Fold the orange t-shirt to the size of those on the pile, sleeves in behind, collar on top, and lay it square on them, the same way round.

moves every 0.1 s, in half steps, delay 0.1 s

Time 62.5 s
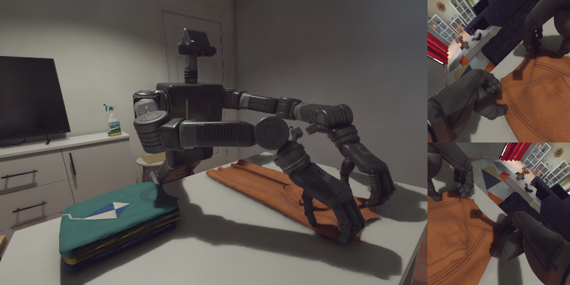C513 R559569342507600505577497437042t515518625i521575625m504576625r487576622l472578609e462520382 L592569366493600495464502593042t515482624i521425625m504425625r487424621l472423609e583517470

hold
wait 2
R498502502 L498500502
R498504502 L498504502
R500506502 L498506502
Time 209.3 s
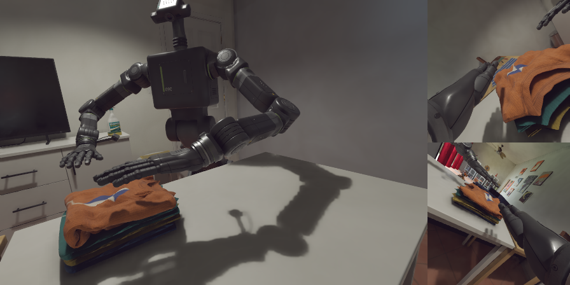C513 R397559400523586454538448423030t556604575i527643597m504653602r482644597l460623585e341507506 L464552344453586478580552531029t554396574i527357597m504346602r482355597l460377585e557520418

L442510475502506502500
L455512479502504500500t500500501
L463514484500504500500
L475514487500504500500t499500500
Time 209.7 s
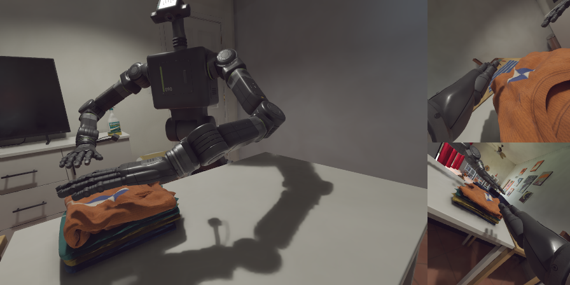C513 R397559400523586454538448423030t556604575i527643597m504653602r482644597l460623585e341507506 L451554338452586481581551529029t556396575i527357597m504346602r482355597l460377585e541521411

L484516493502504502500
L492514494502504502500
L494514498t501500500
L498508498500502500500
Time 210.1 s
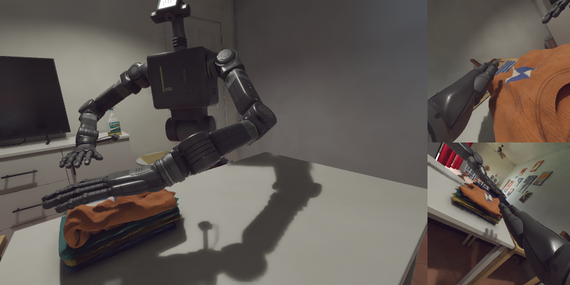C513 R397559400523586454538448423030t556604575i527643597m504653602r482644597l460623585e341507506 L448557336451586484581552527029t555396575i527357597m504346602r482355597l460377585e536522410

hold
hold
L502498502
hold
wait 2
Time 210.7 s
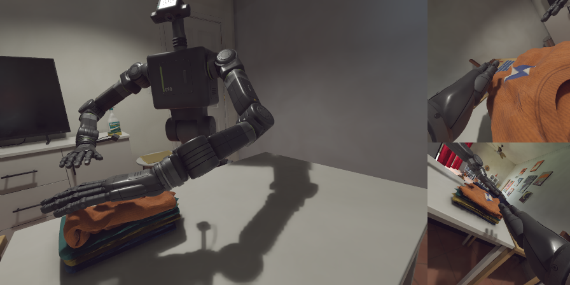C513 R397559400523586454538448423030t556604575i527643597m504653602r482644597l460623585e341507506 L447558336451586484581552527030t556396575i527357597m504346602r482355597l460377585e535522410

L504498502
hold
L504498502
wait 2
L500500502
L500504502
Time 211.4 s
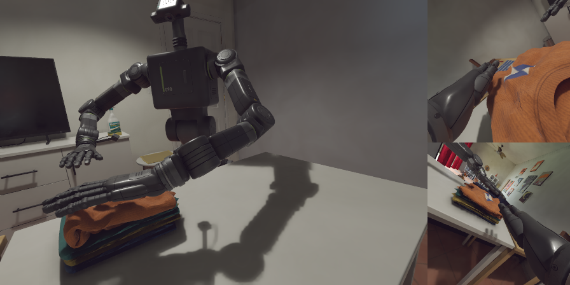C513 R397559400523586454538448423030t556604575i527643597m504653602r482644597l460623585e341507506 L448558336451586484581552527030t556396575i527357597m504346602r482355597l460377585e536522410

L500510504
L500510502
L502510502
L502510500
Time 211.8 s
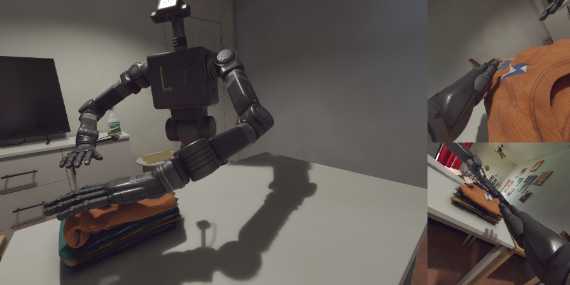C513 R397559400523586454538448423030t556604575i527643597m504653602r482644597l460623585e341507506 L448560336451586484581552527030t556396575i527357597m504346602r482355597l460377585e535523411

L502512502
L500512502
L500510502
L500510500
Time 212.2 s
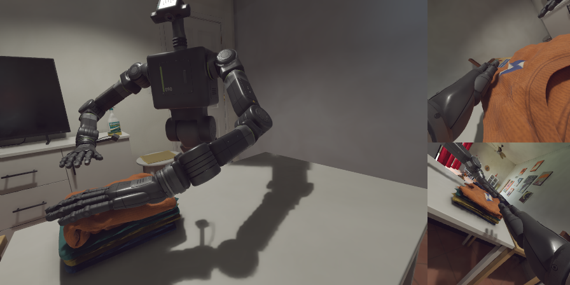C513 R397559400523586454538448423030t556604575i527643597m504653602r482644597l460623585e341507506 L448563336451586484581552527030t556396575i527357597m504346602r482355597l460377585e534524411

L502510500
L502510502
L502512502
L500512502
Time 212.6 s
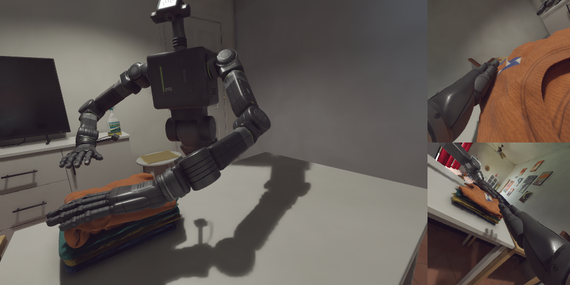C513 R397559400523586454538448423030t556604575i527643597m504653602r482644597l460623585e341507506 L448565336451586484581552527030t556396575i527357597m504346602r482355597l460377585e532525412

L500510500
L500510502
L502510500
L502512502
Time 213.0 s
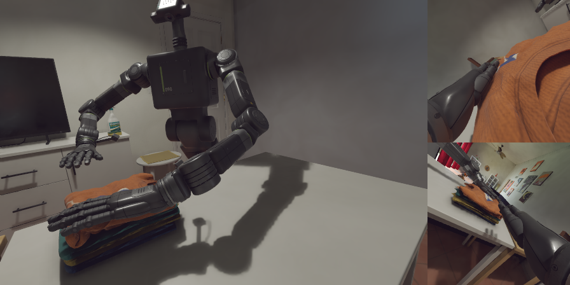C513 R397559400523586454538448423030t556604575i527643597m504653602r482644597l460623585e341507506 L448567336451586484581552527030t556396575i527357597m504346602r482355597l460377585e531525412

L502510500
L502512502
L502510500
L500512502t501500500
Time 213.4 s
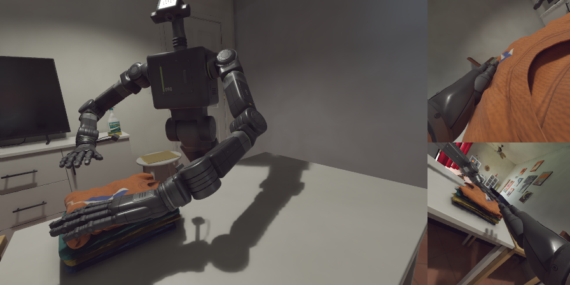C513 R397559400523586454538448423030t556604575i527643597m504653602r482644597l460623585e341507506 L448570336451586484581552527030t556396575i527357596m504346602r482355597l460377585e530526413

L500512500
L502512502t501500500
R502498500
hold
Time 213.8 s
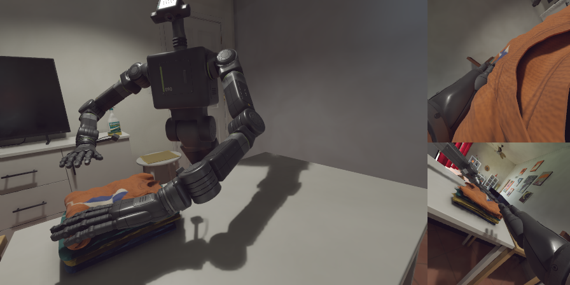C513 R397559400523586454538448423030t556604575i527643597m504653602r482644597l460623585e341507506 L448572336451586484581552527030t557396574i527357596m504346602r482355597l460377585e528526413

Lt499500500
hold
Lt499500500
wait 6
Lt500500501
hold
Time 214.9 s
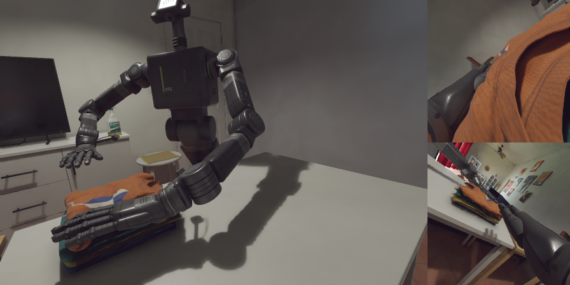C513 R397559400523586454538448423030t556604575i527643597m504653602r482644597l460623585e341507506 L448573336451586484581552527029t555396574i527357596m504346602r482355597l460377585e528527413

Lt500500501
hold
Lt502501500
hold
Lt501500500
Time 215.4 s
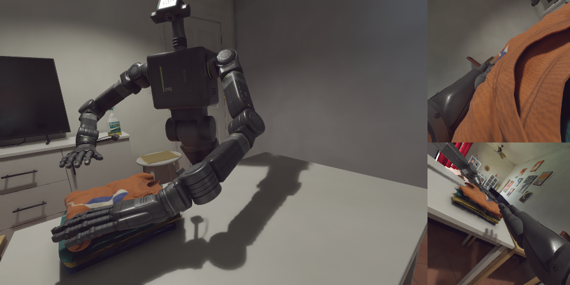C513 R397559400523586454538448423030t556604575i527643597m504653602r482644597l460623585e341507506 L448573336451586484581552527030t556396575i527357596m504346602r482355597l460377585e529527413

Lt499500500
hold
Lt501500500
Lt498499500
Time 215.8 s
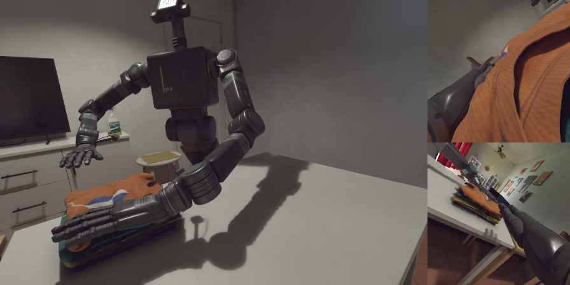C513 R397559400523586454538448423030t556604575i527643597m504653602r482644597l460623585e341507506 L448573336451586484581552527030t557397574i527357596m504346602r482355597l460377585e529527413

hold
Lt499500500
hold
hold
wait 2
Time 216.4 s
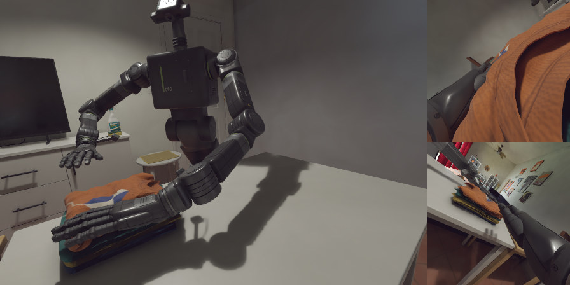C513 R397559400523586454538448423030t556604575i527643597m504653602r482644597l460623585e341507506 L448573336451586484581552527029t555396574i527357596m504346602r482355597l460377585e528527413

hold
hold
hold
hold
Lt501500500
hold
hold
hold
hold
hold
Lt501501501
hold
hold
Lt499500500
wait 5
Lt501500500
hold
hold
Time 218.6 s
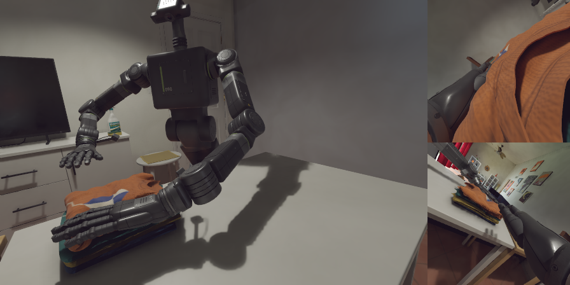C513 R397559400523586454538448423030t556604575i527643597m504653602r482644597l460623585e341507506 L448573336451586484581552527030t556396574i527357596m504346602r482355597l460377585e528527413

hold
hold
L500490500
L500480500
L502470500
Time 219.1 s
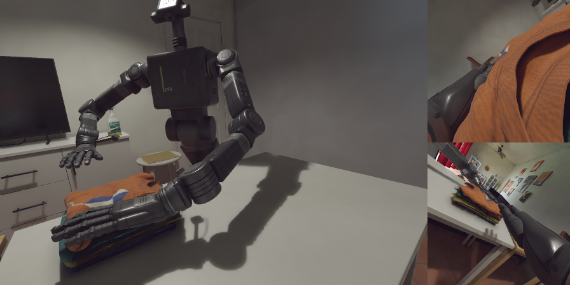C513 R397559400523586454538448423030t556604575i527643597m504653602r482644597l460623585e341507506 L448571336451586484581552527030t556396574i527357596m504346602r482355597l460377585e529526413

L502466500e522488493
L502462502
L500458502
L500454502
